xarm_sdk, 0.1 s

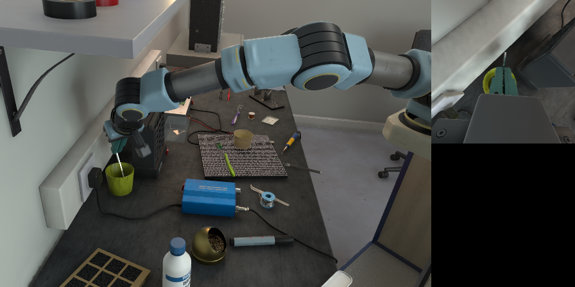R 739 -643 125, -11 -58 -81, -99 10 6, 1. Camera 1099 96 616, -60 -63 -50, -75 66 8
arm.set_servo_cartesian([738.6, -643.5, 124.8, 175.6, -36.1, -93.0])
arm.set_gripper_position(10)

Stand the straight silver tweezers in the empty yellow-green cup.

arm.set_servo_cartesian([739.3, -643.6, 99.7, 175.7, -36.2, -93.2])
arm.set_gripper_position(0)
